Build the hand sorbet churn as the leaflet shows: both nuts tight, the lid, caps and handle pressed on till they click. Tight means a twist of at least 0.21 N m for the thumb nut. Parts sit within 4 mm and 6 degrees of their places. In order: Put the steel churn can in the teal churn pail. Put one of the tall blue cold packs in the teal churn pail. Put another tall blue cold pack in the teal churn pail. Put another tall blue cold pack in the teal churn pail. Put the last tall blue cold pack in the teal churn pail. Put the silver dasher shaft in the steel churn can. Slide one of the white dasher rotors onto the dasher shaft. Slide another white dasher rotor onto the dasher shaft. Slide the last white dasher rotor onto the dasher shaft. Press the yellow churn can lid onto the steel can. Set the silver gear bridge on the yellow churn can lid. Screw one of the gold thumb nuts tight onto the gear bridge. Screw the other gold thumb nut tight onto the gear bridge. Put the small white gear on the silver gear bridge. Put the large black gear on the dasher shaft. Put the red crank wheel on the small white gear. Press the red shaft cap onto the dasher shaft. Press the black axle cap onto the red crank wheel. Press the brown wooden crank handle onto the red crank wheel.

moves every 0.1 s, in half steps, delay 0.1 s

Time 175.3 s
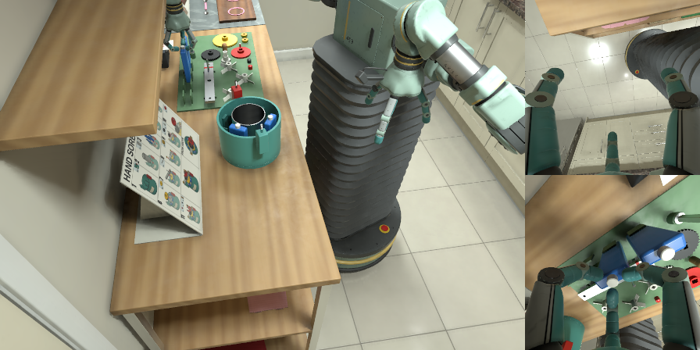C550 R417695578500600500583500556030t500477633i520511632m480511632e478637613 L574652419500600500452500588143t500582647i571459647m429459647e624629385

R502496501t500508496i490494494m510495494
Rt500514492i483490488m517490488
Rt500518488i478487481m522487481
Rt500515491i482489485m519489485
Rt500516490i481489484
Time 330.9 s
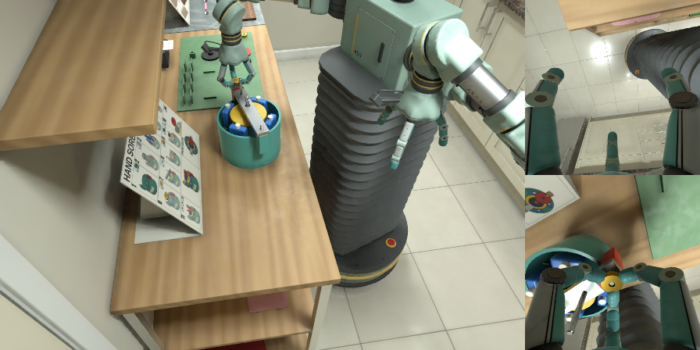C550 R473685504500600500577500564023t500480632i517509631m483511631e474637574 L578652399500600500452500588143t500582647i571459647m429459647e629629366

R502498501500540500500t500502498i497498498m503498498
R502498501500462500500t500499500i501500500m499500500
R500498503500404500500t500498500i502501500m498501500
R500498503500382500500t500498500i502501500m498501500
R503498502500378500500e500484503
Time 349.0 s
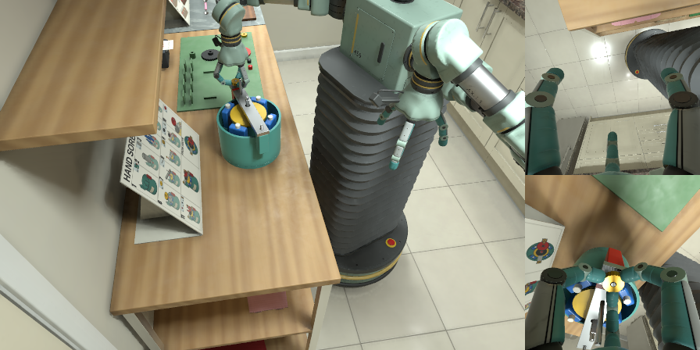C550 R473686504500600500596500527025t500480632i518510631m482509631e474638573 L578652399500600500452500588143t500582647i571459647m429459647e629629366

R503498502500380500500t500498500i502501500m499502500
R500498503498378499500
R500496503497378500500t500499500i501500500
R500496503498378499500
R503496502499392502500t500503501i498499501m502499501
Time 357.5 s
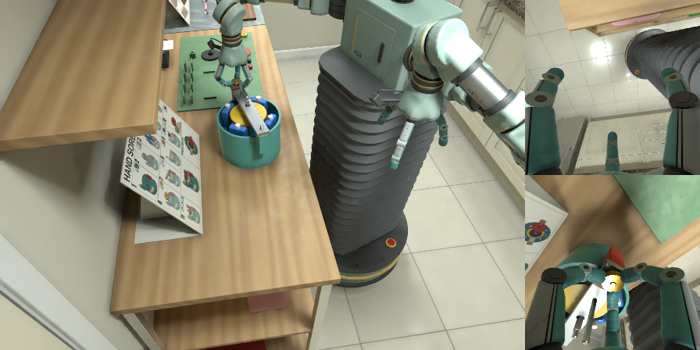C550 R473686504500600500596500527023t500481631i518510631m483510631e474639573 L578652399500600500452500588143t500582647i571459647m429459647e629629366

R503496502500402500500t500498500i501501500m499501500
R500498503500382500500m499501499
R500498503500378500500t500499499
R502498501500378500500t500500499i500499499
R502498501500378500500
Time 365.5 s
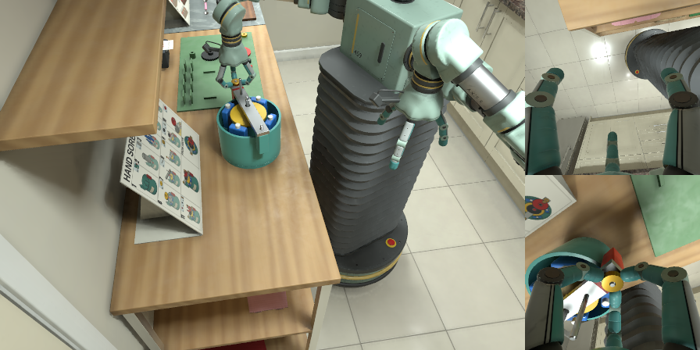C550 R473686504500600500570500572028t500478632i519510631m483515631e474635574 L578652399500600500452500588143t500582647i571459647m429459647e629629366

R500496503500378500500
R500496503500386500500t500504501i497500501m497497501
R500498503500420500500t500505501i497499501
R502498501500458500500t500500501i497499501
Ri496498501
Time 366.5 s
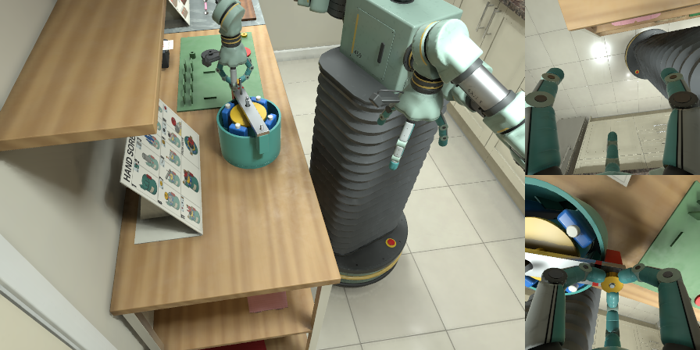C550 R473686504500600500495500600022t500481632i515508631m482511631e475630574 L578653399500600500452500588143t500582647i571459647m429459647e629629366

Rt500519486m524486479
Ri477487479
Rt500519487
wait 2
R505494503500522500500
R505494503500546500500
R505494503500564500500
R503494502500568500500
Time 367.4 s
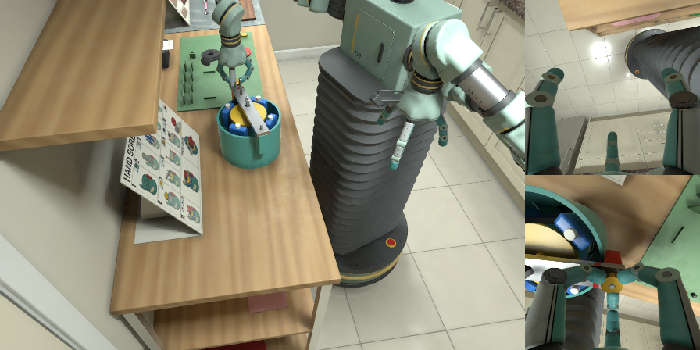C550 R473686504500600500511500599021t500482631i515506631m483512631e475631574 L578652399500600500452500588143t500582647i571459647m429459647e629629366

R503494502500570500500
R503494502499572502500
R503494502499572502500i474494480m519480481
R503494502500570500500
R503492502500570500500i473498481m515476482
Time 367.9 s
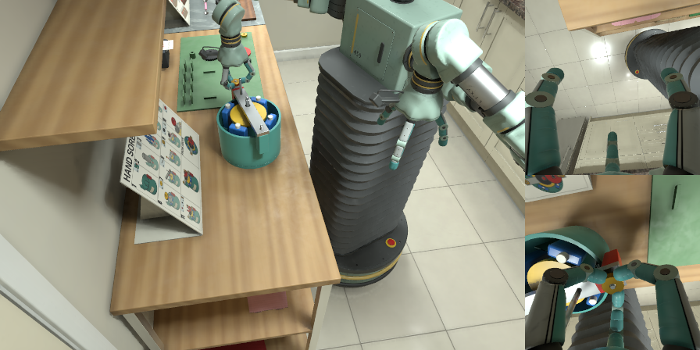C550 R473687504500600499559500581020t500483631i517500630m489517630e475634575 L578652399500600500452500588143t500582647i571459647m429459647e629629366

R503492502500568500500i474499482
R503492502500556500500t500517488i474501482m513475482
R506494502500542500500t500516488i474502483m512474482
R507492497502530501500t500514490i478505486m511472484
R508492496502526501500t500512492i481508489m509472485
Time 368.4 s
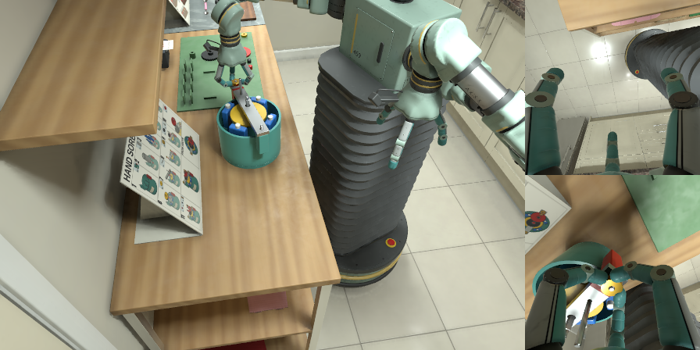C550 R472687505501600499587500550018t500484630i513497629m488519630e475636575 L578652400500600500452500588143t500582647i571459647m429459647e629629366

R507492493502524501500i483511490m507472486
R507492493502524501500t500511493i483513491m505471487
R507492493502524501500t500510493i484514492m504472488
R504496498500494500500
hold
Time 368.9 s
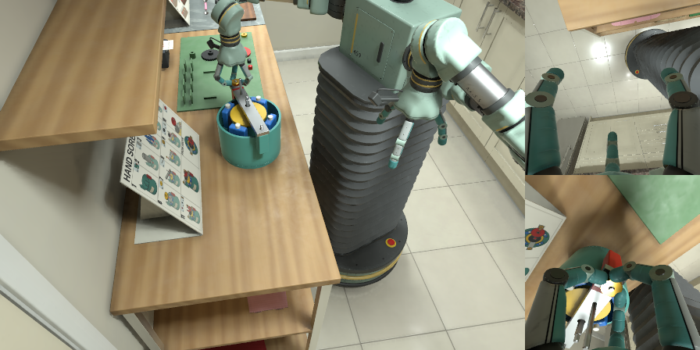C550 R473687505501600500594499535018t500484630i513497629m489519630e474637575 L578652400500600500452500588143t500582647i571459647m429459647e629629366

hold
hold
Ri487504493
R501498498500500500500t500514491i484502490m508472485
Ri485503491
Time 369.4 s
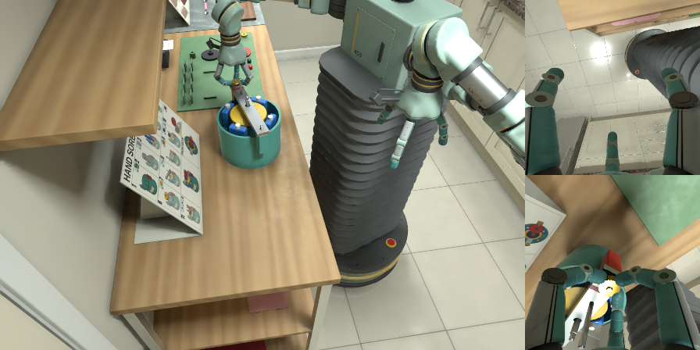C550 R473687506501600499591499542018t500482631i510507630m487517630e475637576 L578652400500600500452500588143t500582647i571459647m429459647e629629366

hold
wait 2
Rt500507496i494499496m507485493
R502496494502502501500t500499500i499500500m501500500
R500496493t500499500i501501500m499500500
R500498493t500498500i502502500m497500500
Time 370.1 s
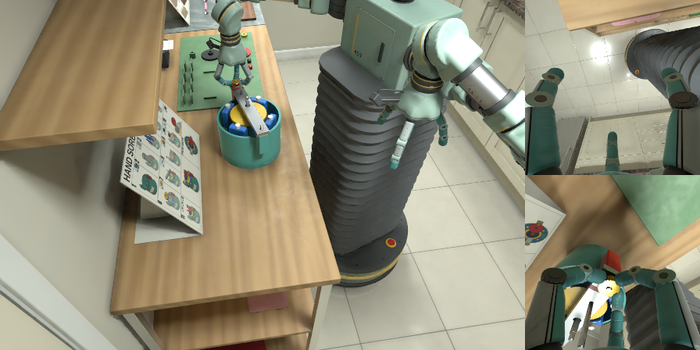C550 R473687506501600499591499542019t500481631i511506630m487518631e475637576 L578652399500600500452500588143t500582647i571459647m429459647e629629366

Rt500497499i502502499m496500500
Rt500493500i508506500m493501500
Rt500494501i510507501m491499501
Ri510506502m490498502
Ri505502502m495495501
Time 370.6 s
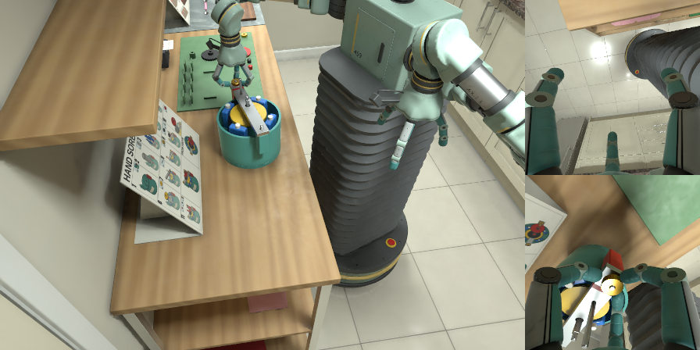C550 R473687505501600500591499542034t500475631i519512631m480520631e474637575 L578653399500600500452500588143t500582647i571459647m429459647e629629366

Rt500499501i501500501m500495501
hold
hold
hold
hold
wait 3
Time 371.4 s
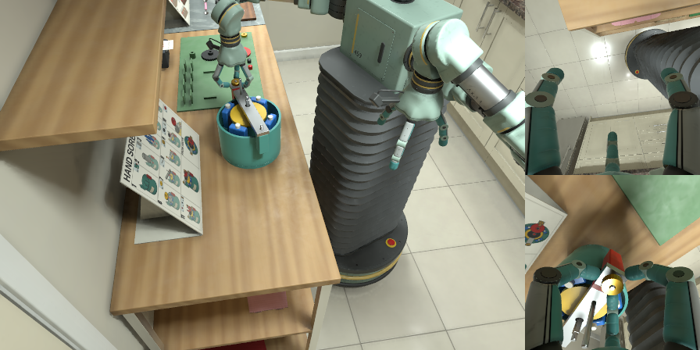C550 R473687505501600500591499542038t500473633i523514632m477514633e474637575 L578652399500600500452500588143t500582647i571459647m429459647e629629366

hold
R504496501
R507490497
R507478497
R504464501499502502500t500499500i501501500m499501500
R502458521499504502500
R503456544500506500500
R503462576500508500500
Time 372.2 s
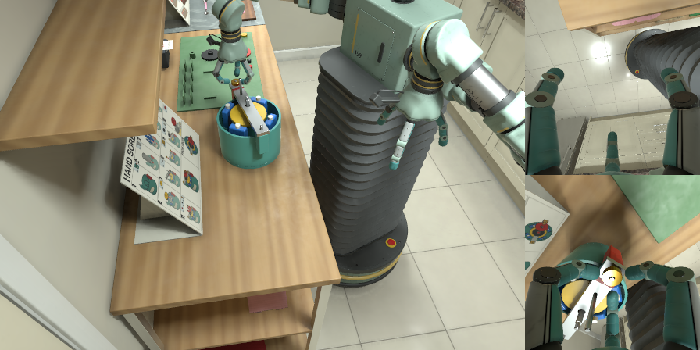C550 R473682505500600500591500541040t500472633i524514632m476514633e475634575 L578653399500600500452500588143t500582647i571459647m429459647e629629366

R503470597498510499500
R503484617498514499500
R503496629500516500500
R502504633500516500500
R501510635500516500500
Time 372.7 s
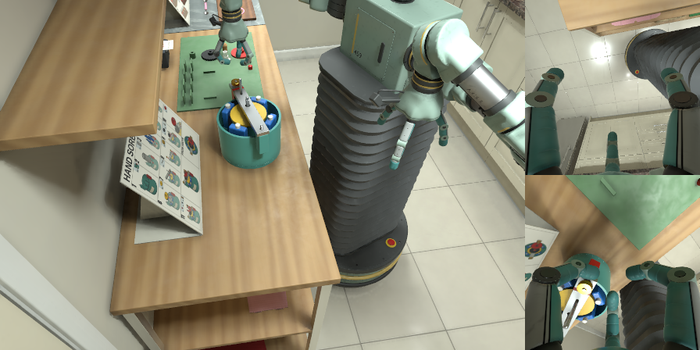C550 R473677525501600499594500533041t500472633i524515632m476514633e483632594 L578652399500600500452500588143t500582647i571459647m429459647e629629366

R502516633501516498500
R503520634503516500500
R503522634503516500500
R502522633502516501500
R502524633500516500500
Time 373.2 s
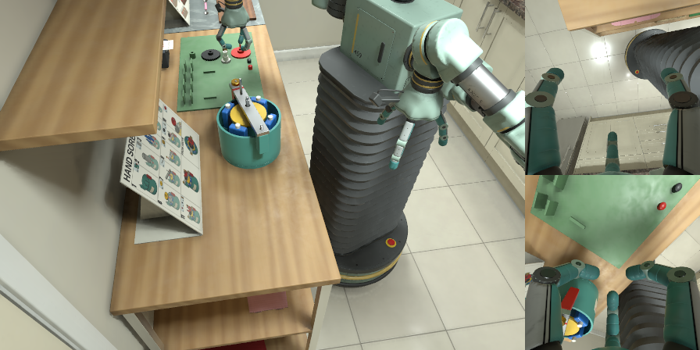C550 R473681557501600499598499520041t500472633i524515632m476514633e505636622 L578652399500600500452500588143t500582647i571459647m429459647e629629366

R501526630502516501500
R503528632502516501500
R503528632502516501500
R503530632502516501500
R501530630500516500500e573508532
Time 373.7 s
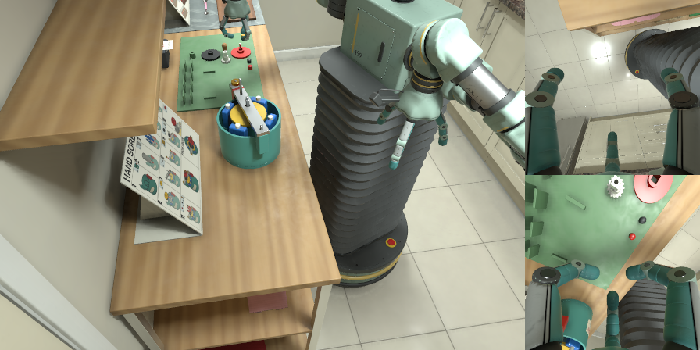C550 R472687586500600499600500508041t500472633i524515632m476514633e525639635 L578652399500600500452500588143t500582647i571459647m429459647e628629366

R501532630502516501500e565508526
R501532630502516501500e558508519
R503534629502516501500e550506516 Le496500499
R503534629502516501500e539506510
R503536629502516501500e531506507
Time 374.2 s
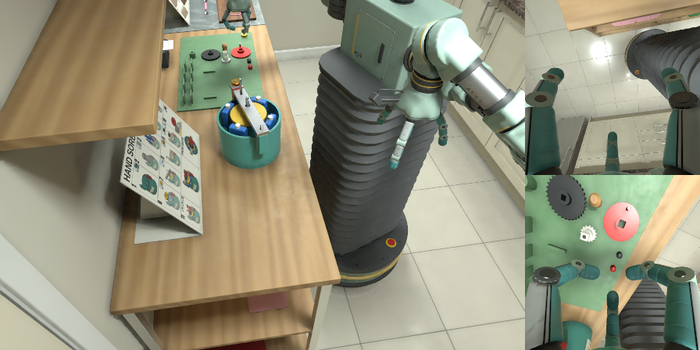C550 R472695615500600499600500496041t500472633i524515632m476514633e538640639 L578652399500600500452500588143t500582647i571459647m429459647e628629366

R503538629502516501500e525506506
R502542626502516501500e510504502
R503544624502516501500e500508500
R502548619502516501500e490512498
R501550613502514501500
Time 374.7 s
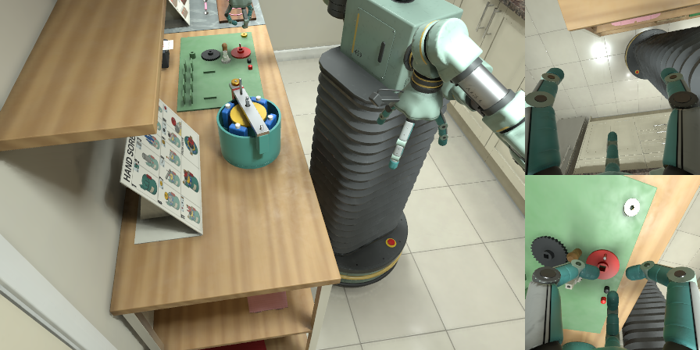C550 R471704640500600499599499485041t500472633i524515632m476514633e541641640 L578652400500600500452500588143t500582647i571459647m429459647e628629366

R503552597502512501500
R503548580502510501500
R503540556
R502530538502504501500
R502518521
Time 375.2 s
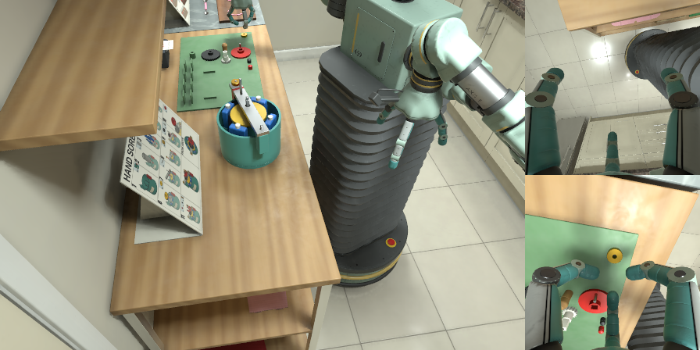C550 R471715660500600499597500476041t500472633i524515632m476514633e536644638 L578652400500600500452500588143t500582647i571459647m429459647e628629366

hold
hold
hold
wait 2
R504496498
R503496495
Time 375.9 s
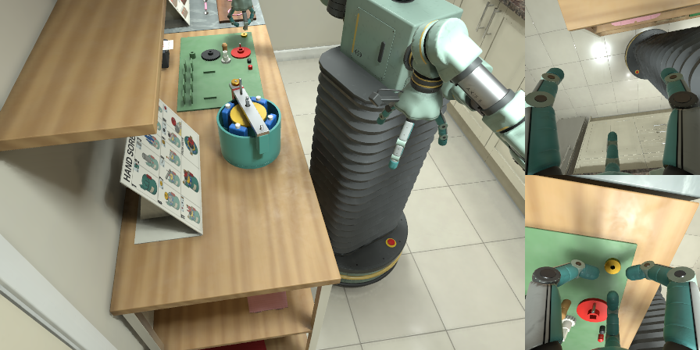C550 R471718663500600500597500476041t500472633i524515632m476514633e535644638 L578652400500600500452500588143t500582647i571459647m429459647e628629366

hold
hold
hold
R503512500
R503530500
R503546500
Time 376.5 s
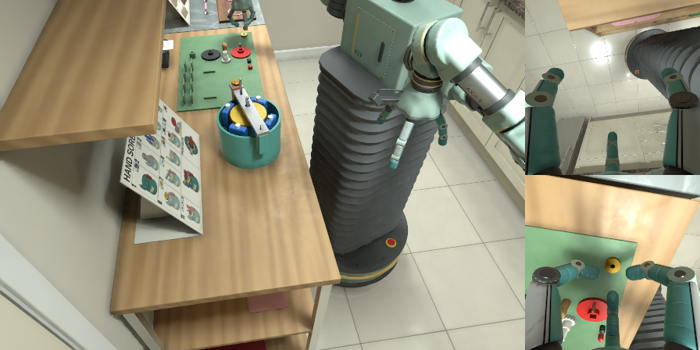C550 R471719662500600500597500476041t500472633i524515632m476514633e535645638 L578652400500600500452500588143t500582647i571459647m429459647e628629366

R503550500e490516493
R503544500502500501500e491518496
R503532500
R503516500
R503504500
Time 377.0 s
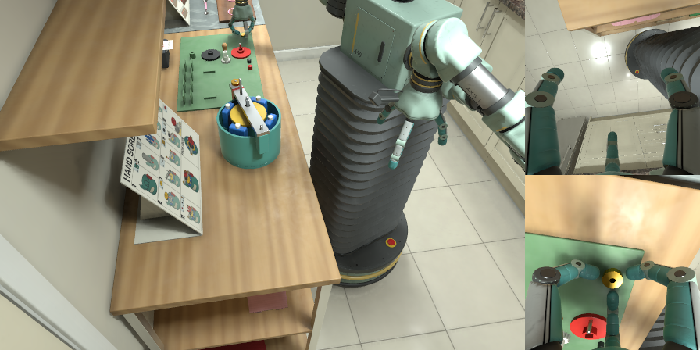C550 R471729663500600500597500476041t500472633i524515632m476514633e533648637 L578652400500600500452500588143t500582647i571459647m429459647e628629366

hold
Rt500505500i497498500m504498500
Rt500511500i490494500m510494500
Rt500506497i494496497m507496496
Rt500501500i499499500m502499500
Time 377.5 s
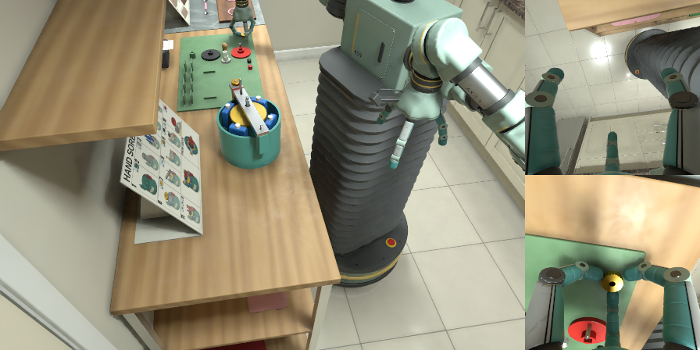C550 R471729663500600500597500476026t500479632i518511632m482511632e533648637 L578652400500600500452500588143t500582647i571459647m429459647e628629366

Rt500500499i496498498m504497498
Rt500509495i486492492m514491492
Rt500517489i477486482m523486481
Rt500519487i476486479m524486478
Rm523487480
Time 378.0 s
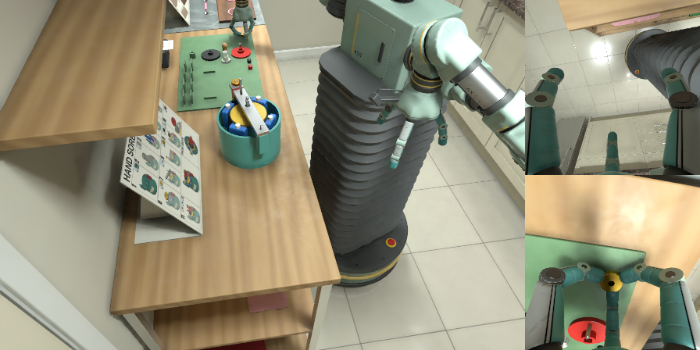C550 R471729663500600500597500476022t500479632i517509631m485509630e533648637 L578652400500600500452500588143t500582647i571459647m429459647e628629366

Rt500515489i480488483m517489487
Rt500513492i482490487m513491492
hold
Ri483490487
hold
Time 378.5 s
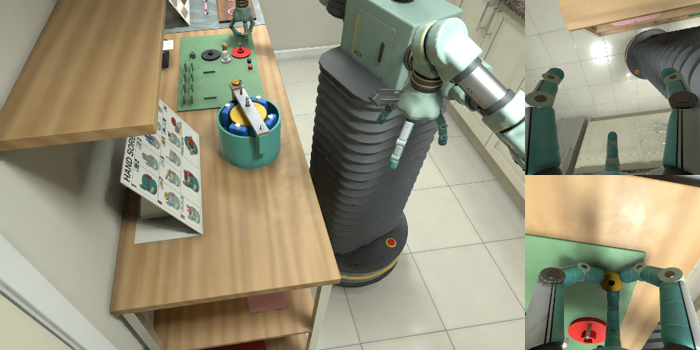C550 R471729663500600500597500476022t500479632i517509632m486509630e533648637 L578652400500600500452500588143t500582647i571459647m429459647e628629366

Rt500512492i484491487m512491492
hold
R503494500t500511493i484491488
R503482500m511491492
R504466498i485491488
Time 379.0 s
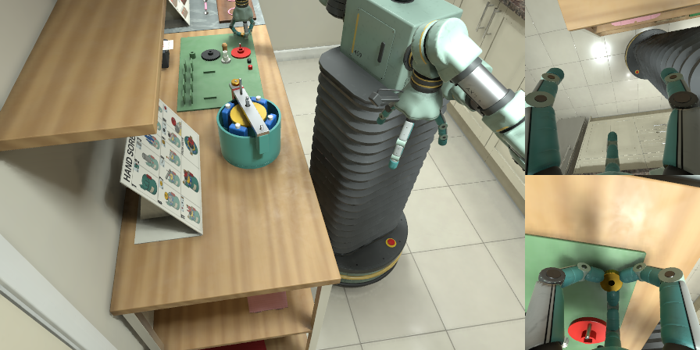C550 R471729663500600500597500476022t500479632i517509632m485509630e533647637 L578652400500600500452500588143t500582647i571459647m429459647e628629366

R505448486
R506438470502498501500
R510436444502494501500t500513491i483490485m514490490
R513438419502490501500t500515490i481489483m516489488e545488512
R515446395502486501500t500516488i479487481m518488486e539492510
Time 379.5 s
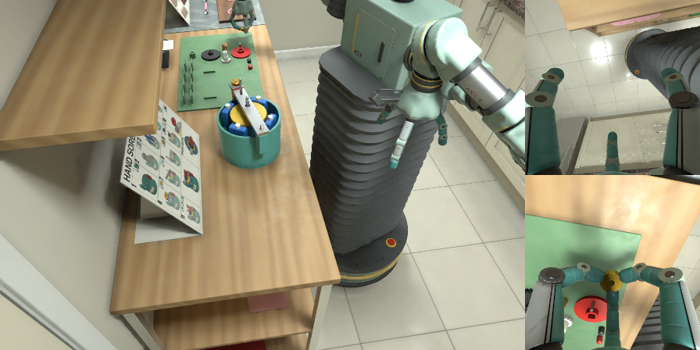C550 R472719657499600501597501478022t500479632i517509631m485509630e538645639 L578652400500600500452500588143t500582647i571459647m429459647e628629366

R516452379503484500500t500517488m518487486e531492507
R517460371501484498500e519494504
R518464366501484498500
R517468365501484498500
R517472365502484497500t500516488m517488487
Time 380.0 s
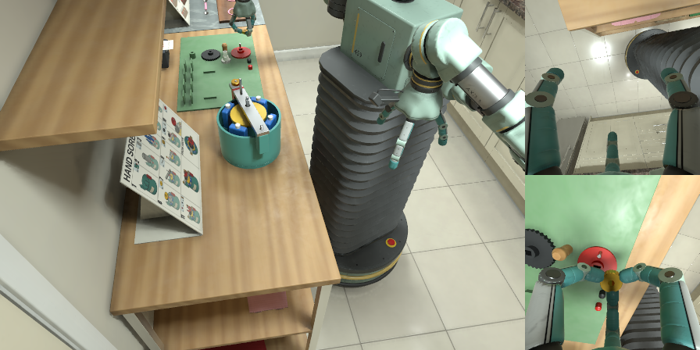C550 R476709627499600503600501490022t500479632i517509631m485509630e545642641 L578652400500600500452500588143t500582647i571459647m429459647e628629366

R515472367501484496500e466498493
R514472365501482496500
R514472365501482496500
R514474365502482494500t500516489i480487481m516488488
R514474365500484493500
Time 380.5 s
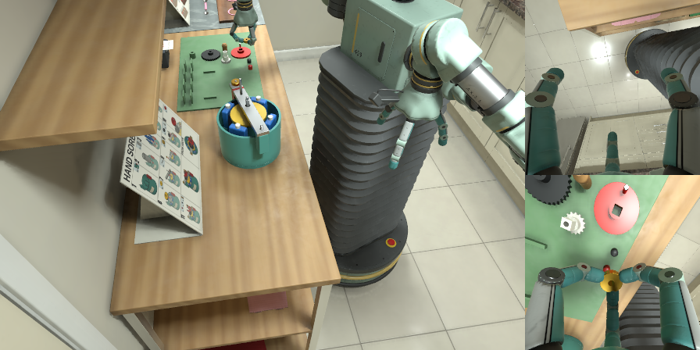C550 R479703598501600505600499503022t500479632i517509631m485509630e534641638 L578652399500600500452500588143t500582647i571459647m429459647e628629366

R514474365501484491500
R514472365500482490500
R514470365500482490500
R514470365500482490500
R515468367500482490500
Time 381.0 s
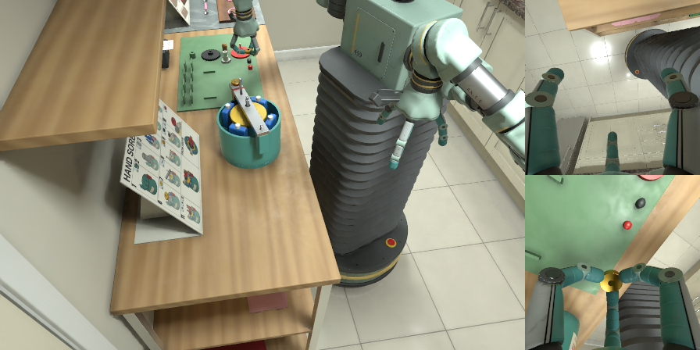C550 R482698569507600507598492516022t500479632i517509631m485509630e511639627 L578652399500600500452500588143t500582647i571459647m429459647e628629366

R517468368500482490500m515488489e386482408 Le500500500
R521468368500482490500e391478397
R525468371500482493500
R530468370499482494500
R535468370497480498500
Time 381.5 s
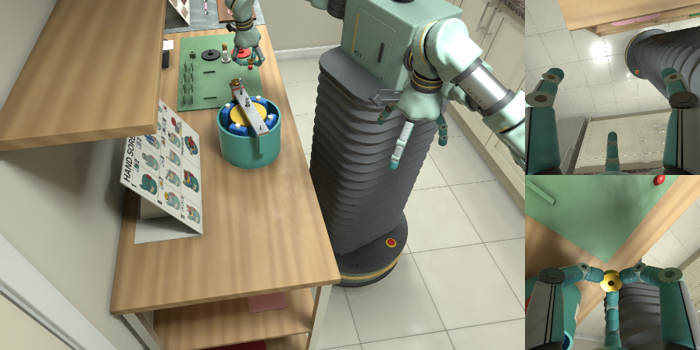C550 R487692540512599509594485530022t500479632i516509631m485509630e489635605 L578652399500600500452500588143t500582647i571459647m429459647e628629366

R536468372497480500500
R541468372495480504500
R542470373495480507500
R542470373496480509500
R540472374495480511500
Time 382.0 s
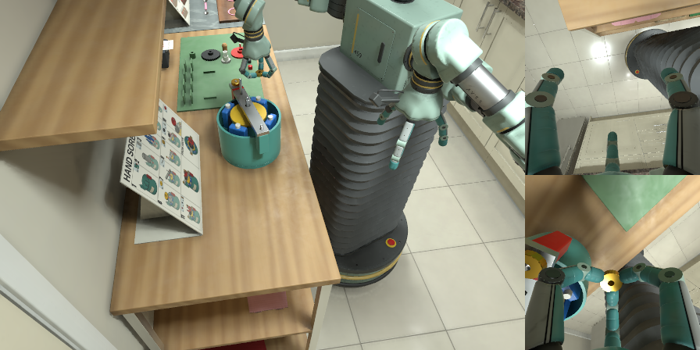C550 R495685512508599509589489544022t500479632i516509631m485509630e475632575 L578652399500600500452500588143t500582647i571459647m429459647e628629366

R532472371494482513500
R523476370492484514500
R509480372495484514500i481486481m515488490
R497484378496486512500
R487488393496488509500
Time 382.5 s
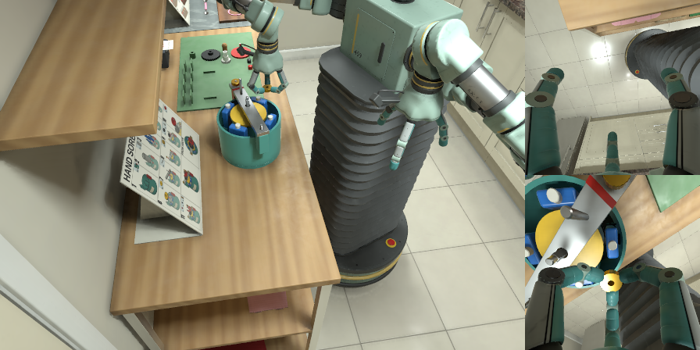C550 R500681483497600506583499555022t500479632i516509631m485509631e472626544 L578653399500600500452500588143t500582647i571459647m429459647e628629366

R483492410497492508500
R482496431497494505500
R486496451498496503500
R491496474
hold
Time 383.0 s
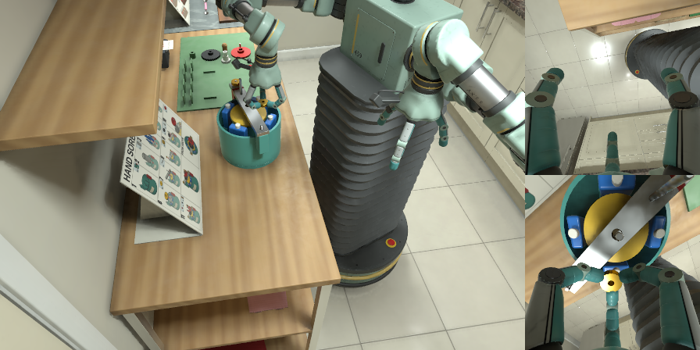C550 R496680468494600505581502559022t500479632i516509631m485509631e475624531 L578653399500600500452500588143t500582647i571459647m429459647e628629366

Rt500515489m514488490
R502498504
hold
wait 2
R501498506t500517488m515489489
R500498507
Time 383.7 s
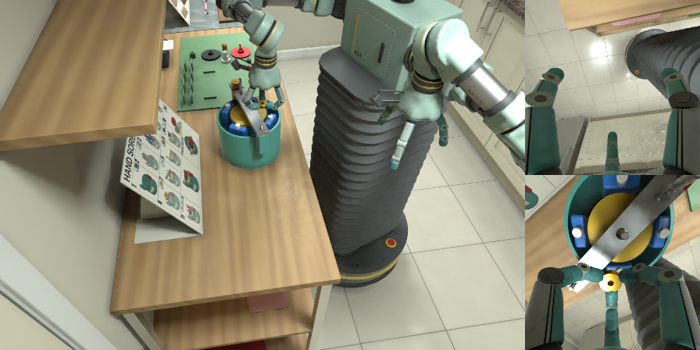C550 R496680468494600504581503559022t500479632i516509631m484508631e475624531 L578653399500600500452500588143t500582647i571459647m429459647e628629366

hold
hold
hold
hold
B502507500
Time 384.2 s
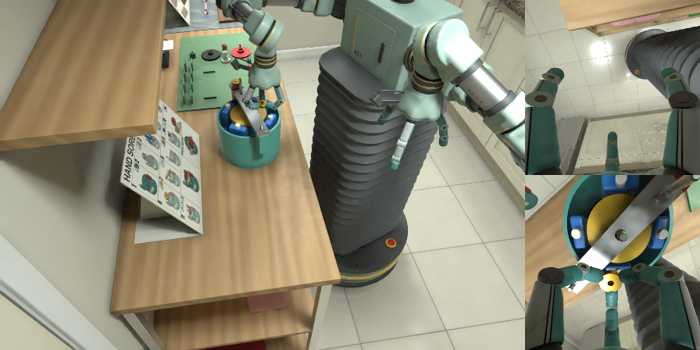C550 R496680468494600504581503559022t500479632i516509631m484508631e475624531 L578653399500600500452500588143t500582647i571459647m429459647e628629366

B505519501
B509533502
B511540502
B511538502
B508527501
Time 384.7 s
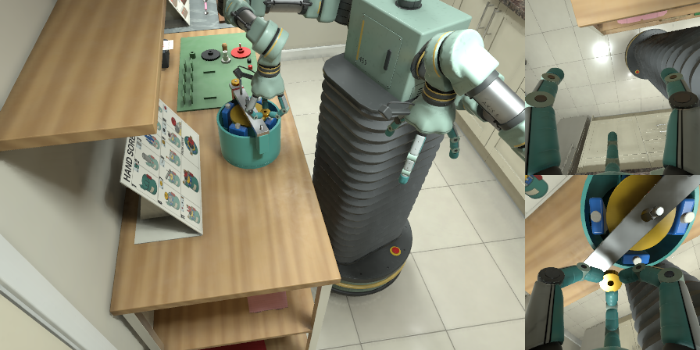C550 R500680451493600505580503559022t500479632i516509631m484508631e478624515 L582653383500600501451499587143t500582647i571459647m429459647e633629351

hold
Ri481485480m515489490
hold
hold
hold
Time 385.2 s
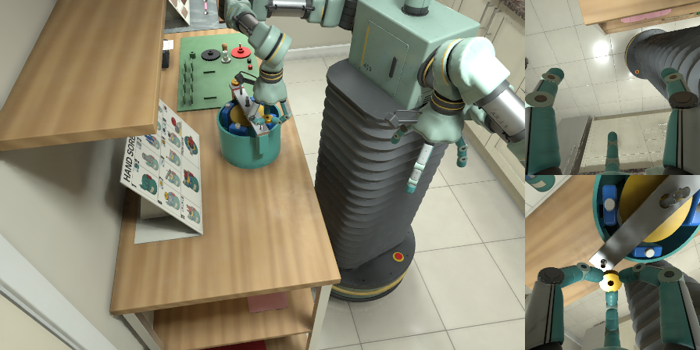C550 R499680452494600503581503559022t500479632i516509631m484508631e478624514 L582651384500600499452501588143t500582647i571459647m429459647e632628348

hold
hold
hold
hold
hold
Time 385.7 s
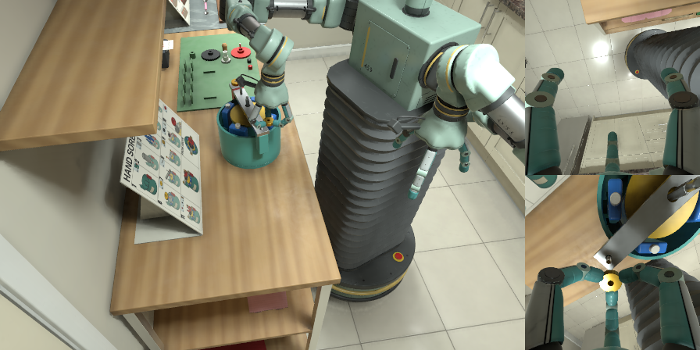C550 R501680449493600504580503560022t500479632i516509631m484508631e479624513 L583653380500600501451500587143t500582647i571459647m429459647e633629348

hold
hold
R493500500
R482502502499500502500i482485480m514490491
R472504505
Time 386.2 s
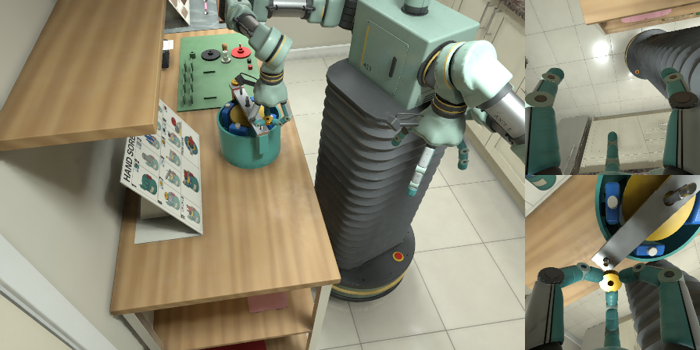C550 R499681449493600504580503559022t500479632i516509631m484508631e478624513 L583653381500600500451500587143t500582647i571459647m429459647e633629348

R474504506499500502500
L500496507
R493498503
hold
R502496501
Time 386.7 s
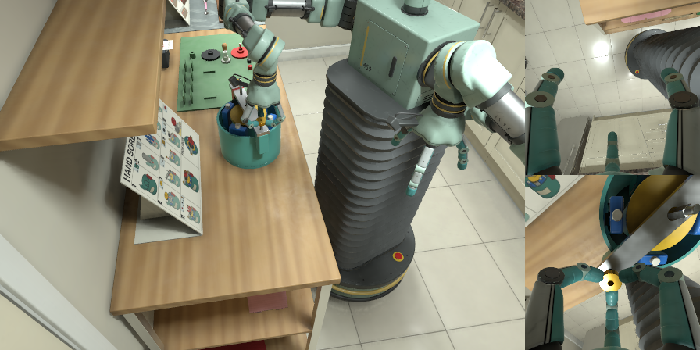C550 R495681450493600504580504559022t500479632i516509631m484508631e478624514 L583652381500600500451500587143t500582647i571459647m429459647e633629348

hold
R502498504499500502500
R501500506
R502502504
R502504504498500499500
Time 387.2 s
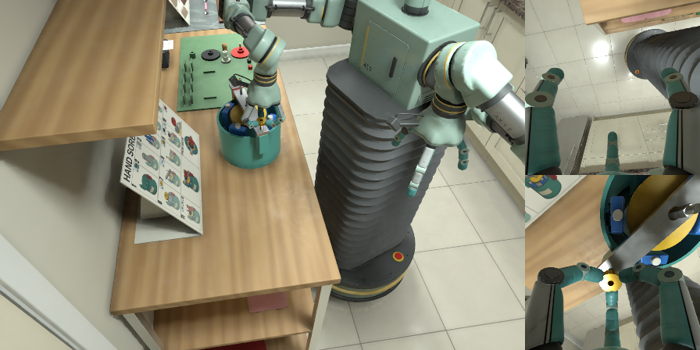C550 R495682450492600503580504559022t500479632i516509631m484508631e478624515 L583652381500600500451500587143t500582647i571459647m429459647e633629348

R503504502
R502504504
R502504504
hold
R500502503t500517488i481485479m515488489
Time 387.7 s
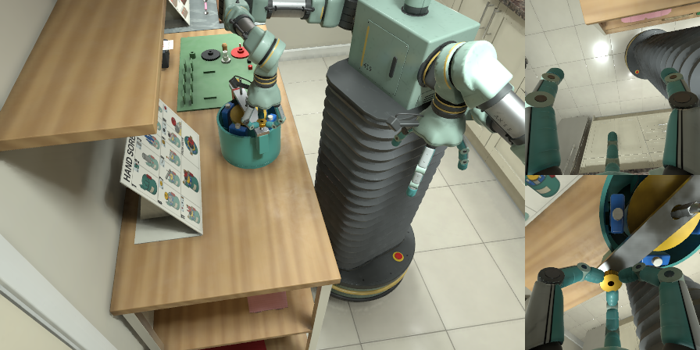C550 R496683450493600503580504559022t500479631i517508631m484509632e478625515 L583652381500600500451500587143t500582647i571459647m429459647e633629348

hold
R500498503
Rt500517489i480485478m516487488
hold
R502502504t500516490
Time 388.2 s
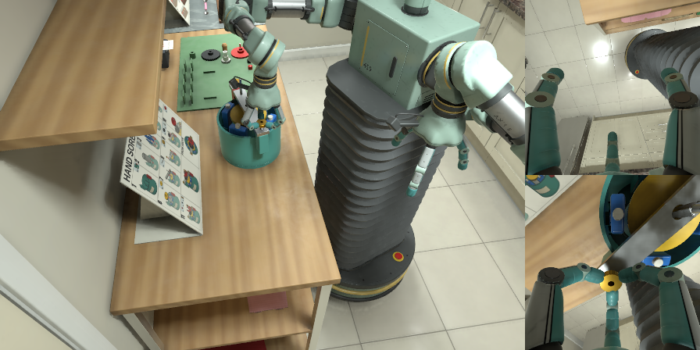C550 R496683450493600503580504559022t500479630i517508631m484509632e478626515 L583652381500600500451500587143t500582647i571459647m429459647e633629348

R502508504
R502512504
R500510503
hold
hold
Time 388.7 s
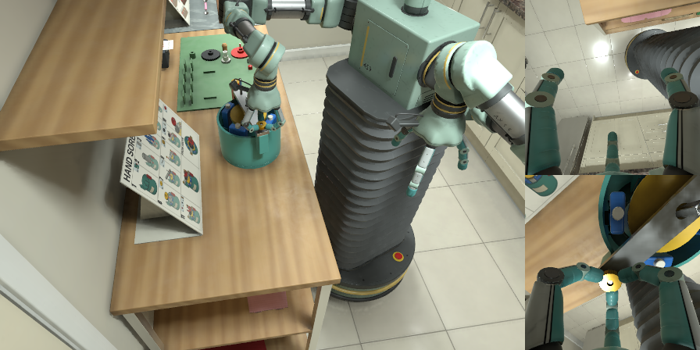C550 R496685450493600503580504559022t500478631i517507630m485508631e478627515 L583652381500600500451500587143t500582647i571459647m429459647e633629348

R502502501499542502500
R502502501500586500500
R501502498500620500500
R501502498500628500500
R500502500502630501500
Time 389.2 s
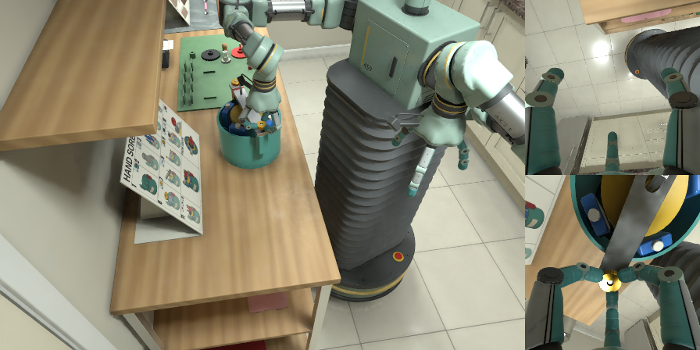C550 R496685449496600507600504506022t500478631i517507630m485508631e478630513 L583652381500600500451500587143t500582647i571459647m429459647e633629348

R500502500500630500500t500518488i479486479m514487489
R500502500500630500500e500544490
R499502502499630502500
R499502502502630501500
R499502502502630501500m515487489
